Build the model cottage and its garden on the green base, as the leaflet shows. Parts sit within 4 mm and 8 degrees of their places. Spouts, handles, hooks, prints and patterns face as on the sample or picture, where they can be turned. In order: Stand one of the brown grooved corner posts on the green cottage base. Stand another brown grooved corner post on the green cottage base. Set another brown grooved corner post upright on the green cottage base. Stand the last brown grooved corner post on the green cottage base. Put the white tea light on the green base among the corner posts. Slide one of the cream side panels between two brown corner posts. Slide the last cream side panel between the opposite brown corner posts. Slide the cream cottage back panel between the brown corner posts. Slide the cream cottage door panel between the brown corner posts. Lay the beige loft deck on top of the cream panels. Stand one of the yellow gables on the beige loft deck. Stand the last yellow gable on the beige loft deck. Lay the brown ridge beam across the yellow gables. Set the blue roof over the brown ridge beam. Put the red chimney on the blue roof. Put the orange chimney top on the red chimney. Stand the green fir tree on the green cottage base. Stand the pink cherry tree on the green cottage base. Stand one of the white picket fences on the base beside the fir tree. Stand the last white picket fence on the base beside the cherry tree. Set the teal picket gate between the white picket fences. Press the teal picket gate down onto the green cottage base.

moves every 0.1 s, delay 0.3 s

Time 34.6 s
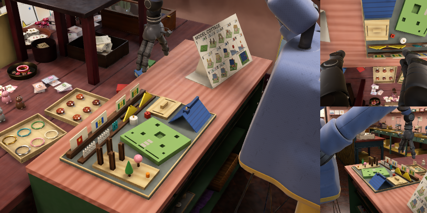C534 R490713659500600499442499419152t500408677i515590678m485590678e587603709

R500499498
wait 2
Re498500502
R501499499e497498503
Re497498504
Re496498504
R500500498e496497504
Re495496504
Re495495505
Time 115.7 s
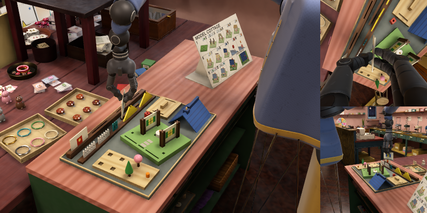C534 R466724601501600499600499509000t500489675i515509677m485509678e515584682

R553498494501471498500e506489504
R548498495501476498500e504492502
R541500495500482498500e503496501
R532501496500487498500
R522503497500491499500
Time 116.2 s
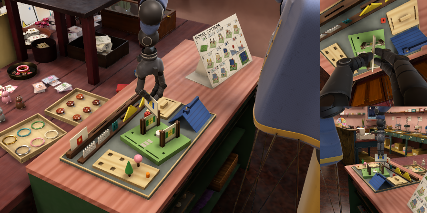C534 R494723599503600502580497560000t500489675i515509677m485509678e519576683

R513505497
R507504498500498499500
R503501499
hold
R501499498
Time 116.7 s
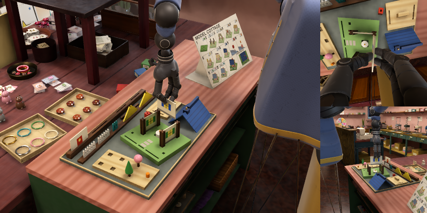C534 R505726598504600502570496571000t500489675i515509677m485509678e519577683

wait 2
R501500499
R501502499
R501503500
R501504499
R501504499
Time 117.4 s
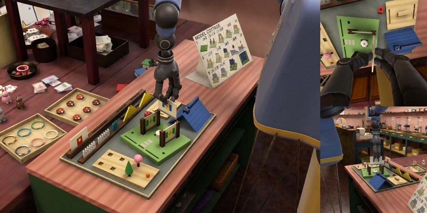C534 R505726598504600502570496571000t500489675i515509677m485509678e518577683

R500504499
R500504499
R501504498
R501504498
hold
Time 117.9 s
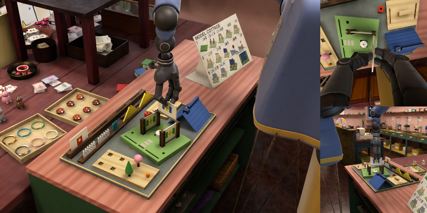C534 R505729598504600502570496571000t500489675i515509677m485509678e517580683

hold
hold
R501505499
R501511499
R501517498e494513499
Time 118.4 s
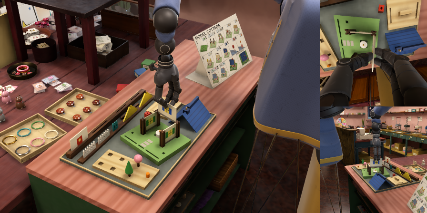C534 R505731598504600502570496571000t500489675i515509677m485509678e517581683

R500519498
R500521499
R501520499500499500500
R501517499
R501513499
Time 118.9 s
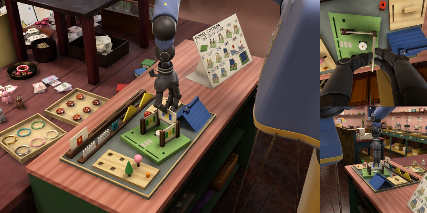C534 R505740598504600502570495571000t500489675i515509677m485509678e513588681

R501509499
R501505499
hold
hold
Rt500509496i500492497m500492497
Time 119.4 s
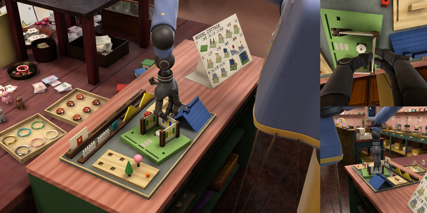C534 R505747598504600502569495572000t500489675i515509677m485509678e511594681

Rt500501500i500499500m500499500
R500499499t500499500i500501500m500501500
R500497499t500498500i500503500m500503500
R501493498t500497500i500504500m500504500
R500486498t500494500i500506500m500507500e504489501
R495477497500501500500e506482501
R488472495500503500500i500504500e507480501
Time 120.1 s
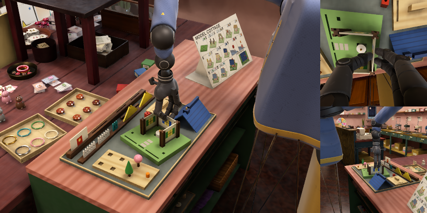C534 R505746598504600502569496572004t500486676i515512678m485512678e512593681

R476475492500508500500e504486498
R462481489500514500500e499493493
R452490487500519500500
R447497485500522501500
R446503485500525502500
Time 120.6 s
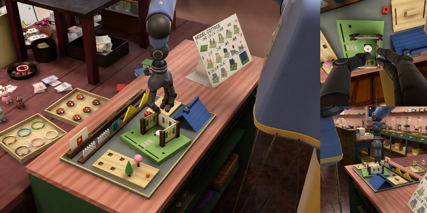C534 R494734595504600501578496563015t500481676i515518678m485518678e513585679

R446505485500527502500e486519483
R447506485500527502500t500500501e485520480
R446506485501528502500e484522478
R447507485501528502500e484524477
R447508484501527503500e484526475
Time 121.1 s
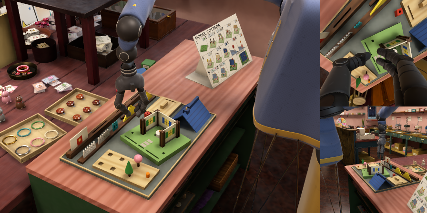C534 R464736587504600499598496521015t500481676i515518678m485518678e506593670

R446507484501526503500e485525473
R447507485501525502500e485524468
R452507487501521502500
R458505487501516502500
R468505490501512502500
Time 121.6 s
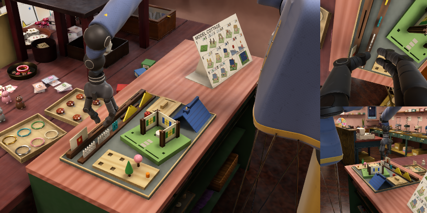C534 R434740579502600499595498470015t500481677i515518678m485518678e498605655

R476506492501509502500
R485507495500505502500
R492506497
R497503498
hold
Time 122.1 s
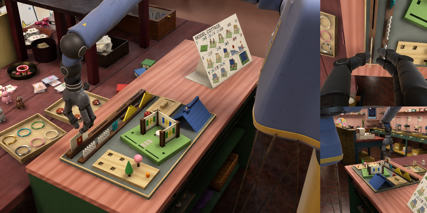C534 R418744575501600499587499450015t500481677i515518678m485518678e493613642

hold
hold
hold
hold
R501505499t500501500i500499500m500499500
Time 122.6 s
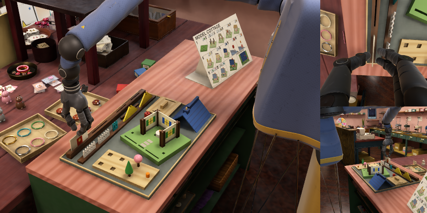C534 R417745574500600499587500450015t500481677i515518678m485518678e493614642

R501510498
R501512498
R501510499501501500500
R501508499
R501505499
hold
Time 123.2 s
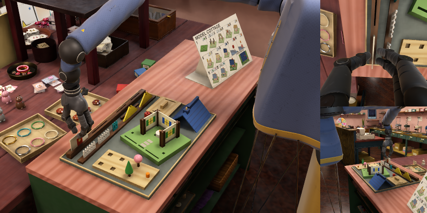C534 R417749574500600499587500450013t500482677i515517678m485517678e493618640

hold
hold
Rt500506500i500496500m500495500
hold
Rt500506500i500495500m500495500
Rt500506500i500495500m500495500
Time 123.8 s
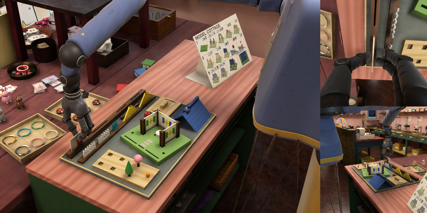C534 R417751574500600500586500450013t500482677i515517678m485517678e492619640

Ri500495500m500495500
Rt500502499i500499500m500499499
Rt500509496i500495498m500494497
Rt500516491i500489494m500488494
Rt500522488i500484492m500483492
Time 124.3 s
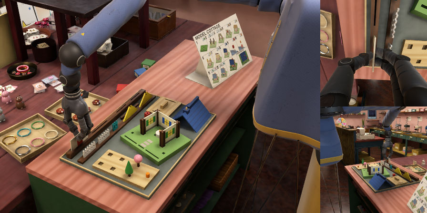C534 R417751574500600500586500450001t500489678i515512679m485512679e492619640

Rt500520489
R501496499
R501491499
R500486499
R500483499
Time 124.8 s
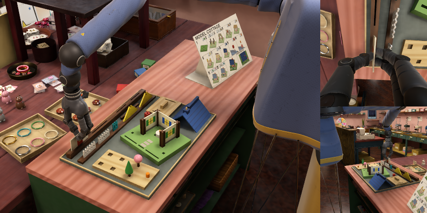C534 R417751574500600500586500450000t500491676i515511677m485511678e492619640

R506480499500502500500e502488504
R514476500500507500500e504486512
R525476502500515500500e506490522
R536481503499522499500e508495530
R542486503499527499500e509501533
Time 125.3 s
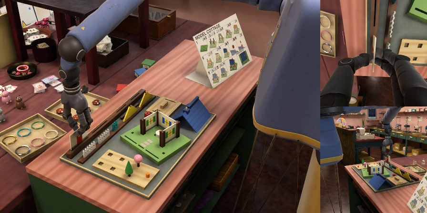C534 R418743574500600500585500447000t500491676i515511677m485511678e494612644

R543489504499530499500
R542491504499532499500e510500529
R540491503499532498500e510492524
R539490502499532498500e509498522
R539491502499532499500e510504525
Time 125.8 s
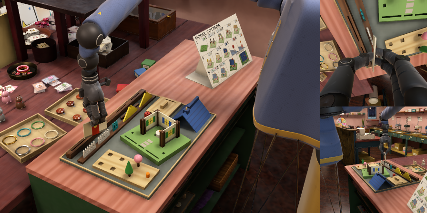C534 R438735577499600498552499414000t500491676i515511677m485511678e500610663

R539492503499532499500e510497521
R539492503499532499500e510488517
R540491503499532499500e510494518
R541490503499532499500e511503523
R541490502499530499500e510504520
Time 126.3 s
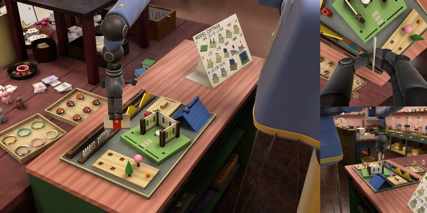C534 R459730579498600496493496400000t500491676i515511677m485511678e505605675

R539491503499527500500e510490514
R535492502499523500500e509482508
R531494501500517499500e506489506
R524499500500511499500e504500507
R515503500500507499500
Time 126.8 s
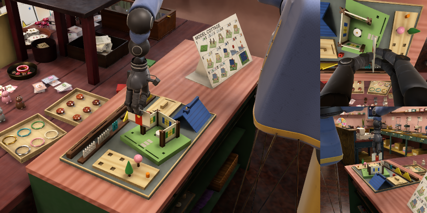C534 R481725582496600496441494419000t500491676i515511677m485511678e511601683

R508504500
hold
hold
hold
R501500499
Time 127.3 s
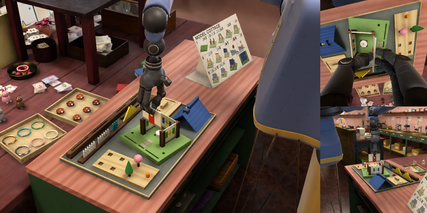C534 R490726583496600496429494429000t500491676i515511677m485511678e512601685

R501502500499500500500
R502504500
R502504500
R501504499500500501500
R500504498
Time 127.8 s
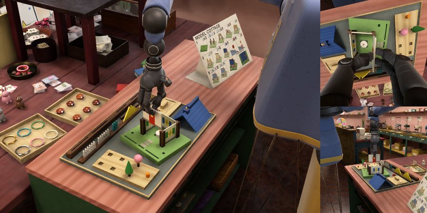C534 R490727583496600495430494429000t500491676i515511677m485511678e512603686

R500504498
R501504499
R501504499
hold
hold
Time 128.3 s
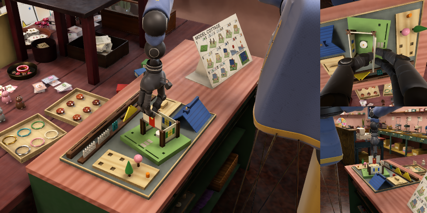C534 R490730583496600495430493429000t500491676i515511677m485511678e512605686

hold
R501504498
R501511499
R501516499
R500519499e497513498
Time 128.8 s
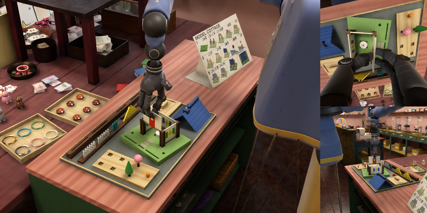C534 R490732583496600495430493429000t500491676i515511677m485511678e511606686

R501521499
R501520499
R501517499
R501513499
R501509499
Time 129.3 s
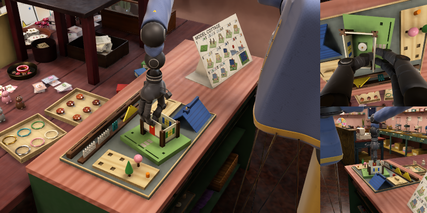C534 R490742583496600495430493429000t500491676i515511677m485511678e510614685

R501505498
R501502498
hold
hold
R501500499t500510496i500492497m500491497
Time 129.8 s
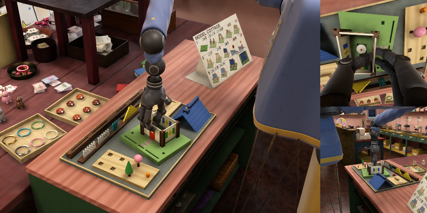C534 R490747583495600495429493429000t500491676i515511677m485511678e509618685

R501499499t500501500i500499500m500499500
Rt500499500i500501500m500501500
R501498498t500498500i500503500m500503500
R501492498t500497499i500504499m500504499
R501484500t500491500i500508500m500508500
R502475506501497500500t500487500i500510500m500510500e507480508
R504471513501493500500i500507501e512474514
R506476524500484499500m500504500e520478526
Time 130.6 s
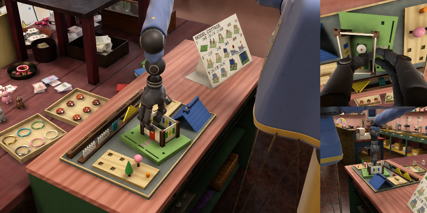C534 R490745583495600495430493429005t500487676i515515677m485515678e510615685

R508484535500476499500
R509493540501470499500i500501500
R508499539502467499500
R507502536502466499500e522493525
R508504534502466500500e522493524
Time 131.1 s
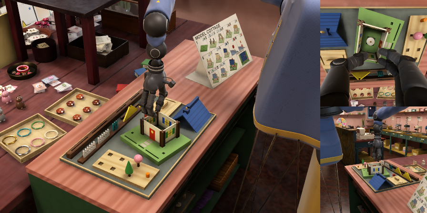C534 R493734596497600495453494412026t500475676i515523678m485523678e520605699

R508505532501466500500e521494521
R508506532501466500500e521497521
R507506534502466500500
R508508534502466501500
R508511534501466501500
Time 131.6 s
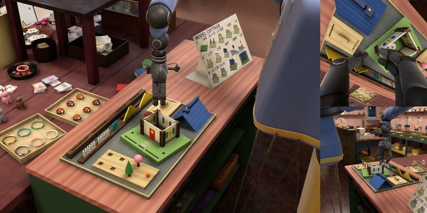C534 R497736617500600496515496401026t500475676i515523678m485523678e532601711

R508514535501467500500e521503519
R507517533502470501500e519504517
R507520528501474501500e521518521
R506523520501482500500e518531521
R504522514501489501500e512528514
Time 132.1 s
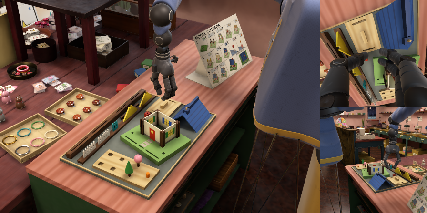C534 R501743637501600498571498430026t500475676i515523678m485523678e543602722

R503518507
R501512501
hold
R501500498
hold
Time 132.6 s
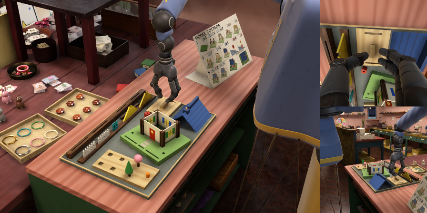C534 R503754646500600499586500449026t500475676i515523678m485523678e548614727

hold
R499504500
R499509500t500504499i500497499m500497499
R499511499t500502500i500498500m500498500
R499510499t500505498i500496499m500496499
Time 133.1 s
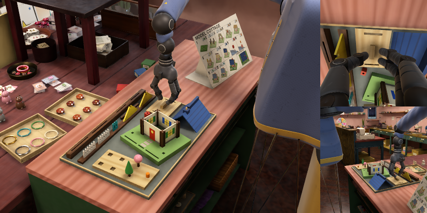C534 R503756646499600499586500449026t500475676i515523678m485523678e548614727

R500507499t500500501i500500501m500500501
R501504499t500504499i500497499m500498499
R501502499t500498501i500501501m500501501
hold
Rt500498501
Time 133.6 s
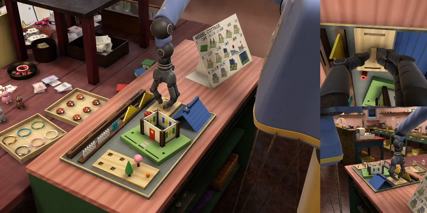C534 R502761646500600499586500449020t500478676i515521678m485521678e547618727

hold
Rt500503500i500495500m500495500
Rt500505500i500494500
Rt500505500i500494500m500494500
Rt500505500i500494500m500494500
Rt500499500i500499500m500494500
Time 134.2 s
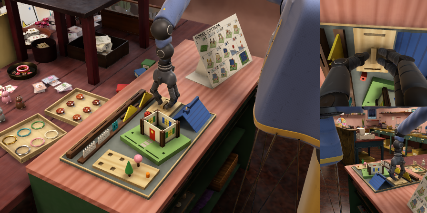C534 R502762646499600499586500449018t500479676i515519678m485520678e547619727

Rt500507497i500494497m500495497
Rt500514494i500489495m500490495
Rt500521491i500485494m500487494
R501498498i500486494
R501495498m500486494
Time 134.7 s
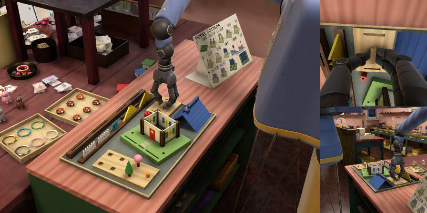C534 R502762646499600499586500449011t500481677i515515678m485515678e547619727

R501490498i500485494
R501479498e504487501
R500469496500498500500e504478500
R499460490500493500500
R499456483500488500500
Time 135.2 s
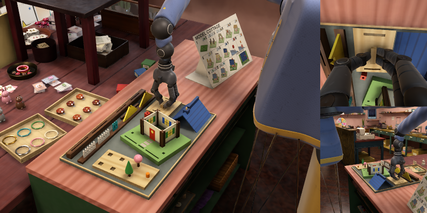C534 R502759646499600499586500449009t500483676i515515678m485515678e547616727

R498459473500480500500
R497465465500473499500e481474479
R496475461501470499500e473478472
R496484458501469500500e472486472
R497491458500470500500e473492472
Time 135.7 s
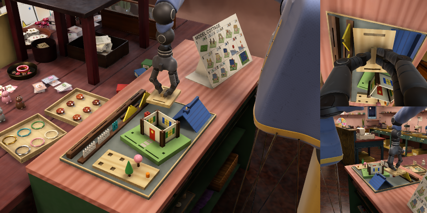C534 R501739637499600499596501471009t500483676i515515678m485515678e543600721

R497495459500470499500e472495470
R496497458500470500500e472497469
R496499456500470500500e471498465
R497499457500473500500e474498467
R497499460500477500500e477500468
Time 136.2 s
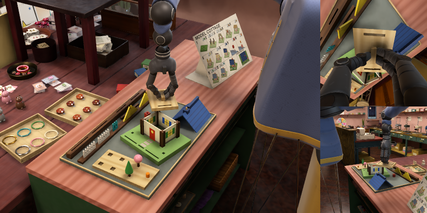C534 R499733615500600500596500529009t500483676i515515678m485515678e526594703

R498500466500482500500e482501475
R499502473499487500500e487504481
R499504482499493500500
R500505490500497500500
hold
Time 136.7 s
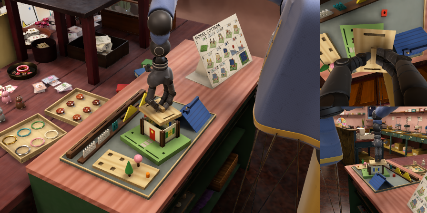C534 R497733594500600501574500567009t500483676i515515678m485515678e514594685

hold
R500498498
hold
hold
hold
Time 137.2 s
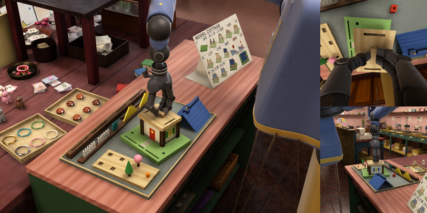C534 R497735591500600500571500571009t500483676i515515678m485515678e512595683

R501500499
R502502499
R502504499
R501504499
R501504498
R501504498
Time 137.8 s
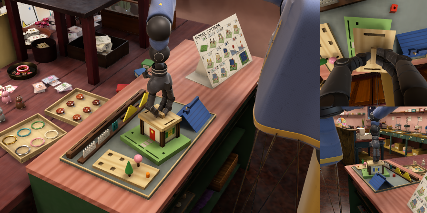C534 R497736591500600500571500570009t500483676i515515678m485515678e512596683

R501504499
R500504499
R501505499
hold
R500499499
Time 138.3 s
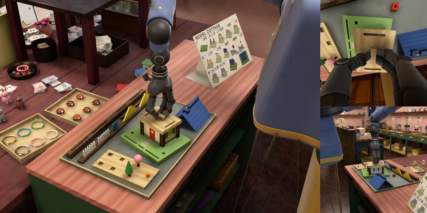C534 R497739590500600500571500571009t500483676i515515678m485515678e511598682

hold
hold
R501499499
hold
hold
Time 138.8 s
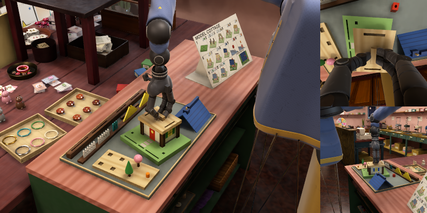C534 R497739590500600500571500571009t500483676i515515678m485515678e511598682

R501500499t500514494i500489496m500489496
R501501499t500505498i500496499m500496499
R501500499t500499500i500501500m500501500
R501498499t500498500i500502500m500502500
R501494499t500497500i500503500m500503500
R501489500t500497500i500504500m500504500
R499481505500502500500t500495500i500506500m500505500
R497478514500505500500t500497500m500505500
R494484527500512499500
R491495539500519499500e524499535
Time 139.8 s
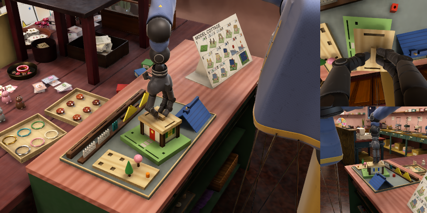C534 R497736591500600500571500570018t500478676i515519678m485519678e513595684

R490503545500524500500
R489507547500527500500
R489509545500529500500
R490510543501529500500e524512531
R490510542501529501500e523511527
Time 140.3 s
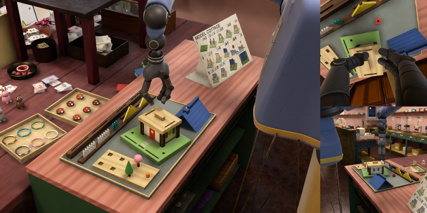C534 R493732610501600499590500544024t500476676i515523678m485523678e526595703

R490509542501529501500
R490509544501529501500
R490510545501528500500
R490511542501524500500
R491511537501520501500e517512516
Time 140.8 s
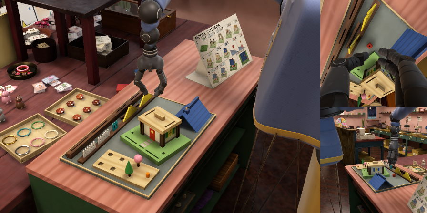C534 R486737635500600499599500489024t500476676i515523678m485523678e539602718

R493512527501515501500e512509511
R496513517500510501500
R498512509
R500508503501501500500
R501504499
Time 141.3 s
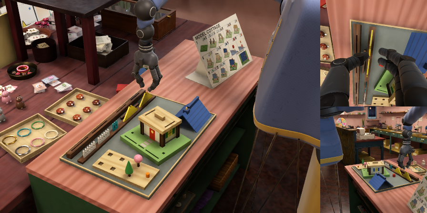C534 R481745655500600499588500453024t500476676i515523678m485523678e547608726

hold
hold
hold
R500503499t500504500i500495500m500495500
R499509499
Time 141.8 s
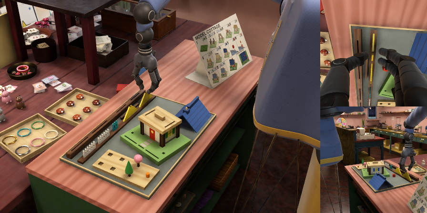C534 R481748657500600500587500450024t500476676i515523678m485523678e547610726

R500513499500501501500t500504500i500495500
R500514499t500502499i500498499
R501512499t500509497i500493498m500494498
R501510499t500502499i500498499m500498499
R501507499t500506498i500495498m500495498
